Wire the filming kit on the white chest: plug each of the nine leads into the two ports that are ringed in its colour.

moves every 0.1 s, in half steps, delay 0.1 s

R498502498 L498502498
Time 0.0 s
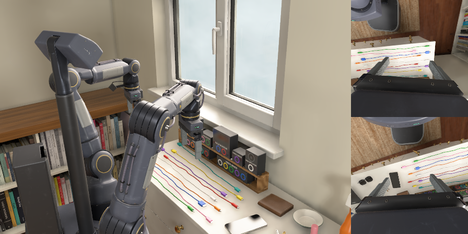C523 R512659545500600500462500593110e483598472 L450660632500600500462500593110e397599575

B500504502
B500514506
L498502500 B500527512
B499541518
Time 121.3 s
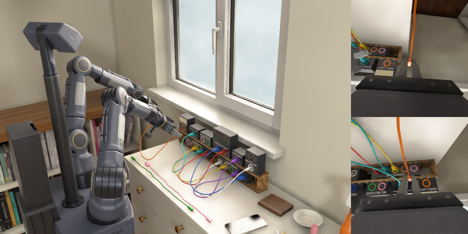C523 R500711677559571538446500584011e438628594 L474697706546584530445500584010e388607656

R542564497
R548550495
R542534495
R526518496
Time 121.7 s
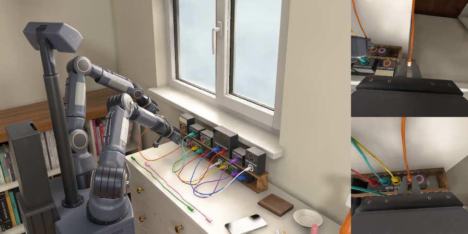C523 R509722677559571538446500584011e443636599 L474697706546584530445500584010e388607656

hold
R500500498
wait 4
R500500496 L500500496
hold
hold
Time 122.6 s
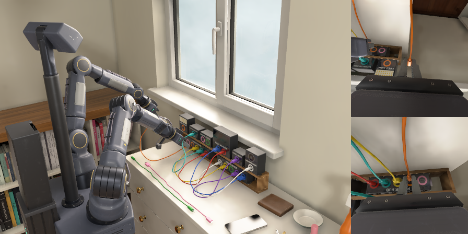C523 R511722677559571538446500584011e444636599 L474697706546584530445500584010e388607656

L500502496
R504500498502500498500
R508500500
R510502503
R510502505
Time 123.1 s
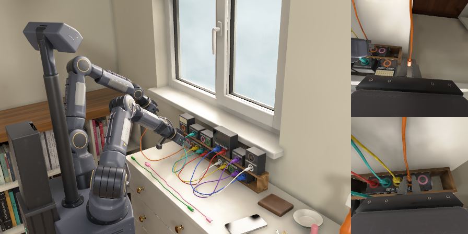C523 R512722678560570539446500584011e444637600 L474697705546584530445500584010e389607656

R510500503
R510498503
R512498505
R514498507502500498500
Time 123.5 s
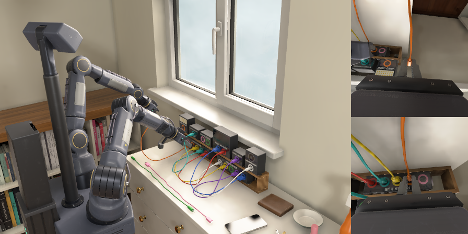C523 R513722679559571539445500584011e446638600 L474697705546584530445500584010e389607656

R516498507
R519498509
R519496509502500496500
R518496507
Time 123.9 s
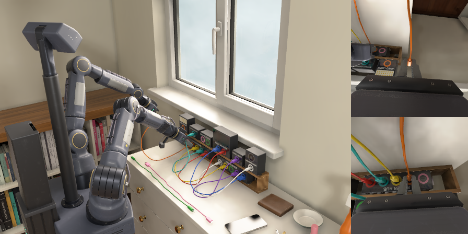C523 R515722680560571538446500584011e448639600 L473697705546584530445500584010e389607656

hold
hold
R506500500504500498500
R498502492502500500500
R496502492
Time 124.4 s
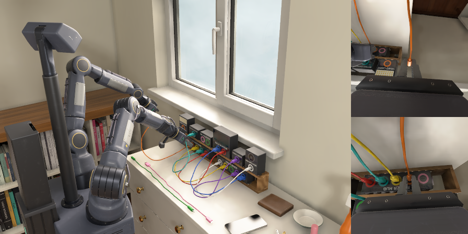C523 R515722680559570539446500584011e447638600 L474697706546584529445500584010e389607656

R496502492
hold
hold
R498500496500500500500
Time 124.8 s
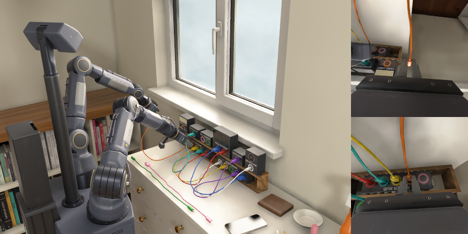C523 R515722680560570539445500584011e447638600 L474697706546584530445500584010e389607656

hold
R498500496
hold
R500500498
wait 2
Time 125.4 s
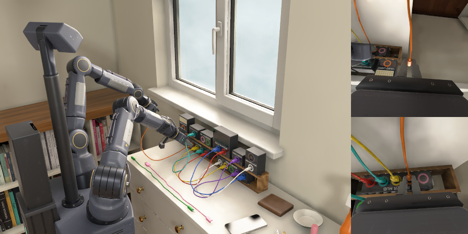C523 R515722680560570539445500584011e447639600 L474697705546584530445500584010e388607656

hold
R500500496500500500510
R500500496500500500507
hold
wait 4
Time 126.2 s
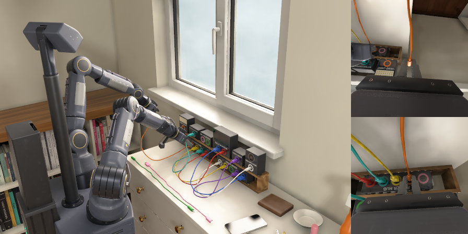C523 R515722680560570539445500584011e447638600 L474697706546584530445500584010e389607656

hold
R498502498
R487496491
R471486480
R451464481
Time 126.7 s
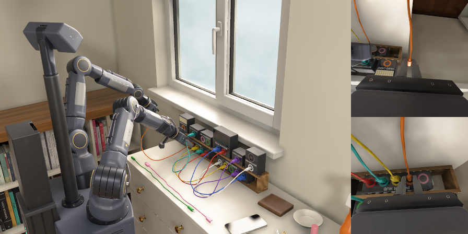C523 R513722679560570539445500584018e444636599 L474697706546584529445500584010e389607656

R438442494500500502503
R446422495498502502500
R467408484498504502500
R487422455500514504500 L505500490
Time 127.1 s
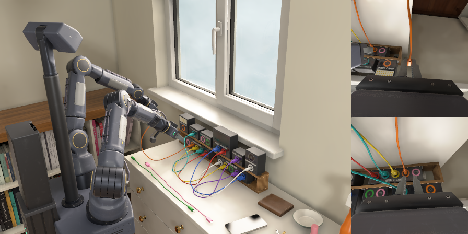C523 R502708677559571538446500584021e439625592 L474697706546584529445500584010e389607656

R501456422500528506500 L515500477
R508482403500536506500 L529500458
R510494399500536504500 L543502443
R512500397500538504500 L559506442
